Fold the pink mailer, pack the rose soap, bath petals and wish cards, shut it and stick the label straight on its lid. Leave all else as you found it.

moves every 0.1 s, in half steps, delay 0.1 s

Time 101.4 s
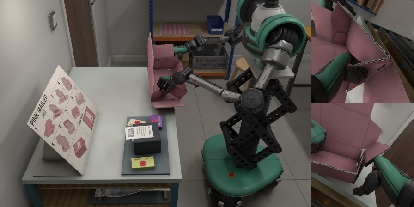C535 R520697627456588484412454488083t515497624i524594626m506597625r490540566l479539559e623684695 L509713571448585490521501402000t514467625i522452625m506456620r490457556l478458551e604676504

R491524486532502468500
R494520488521500478500
hold
R499508487508498494500
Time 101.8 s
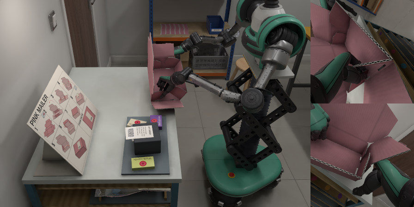C535 R519700627471596500405471485084t515497624i523597625m506597625r490540566l479539559e613684690 L509713571448585490520501402000t514467626i522453625m506457620r490457556l478458551e604676504

L510538510
hold
R498508489
R498512498503496495500i504499500
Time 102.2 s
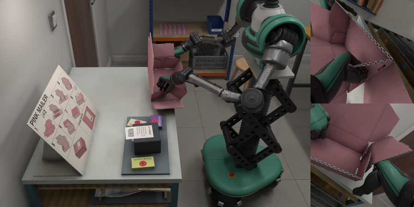C535 R519700627472596501405472485084t515497624i523597625m506597625r490540566l479539559e613684689 L509713571448585490520501402000t514468626i522453625m506457620r490457556l478458551e604676504

R496518507
R495518515502496492500 L510536509
R496516518501496494500
R504514517499498494500
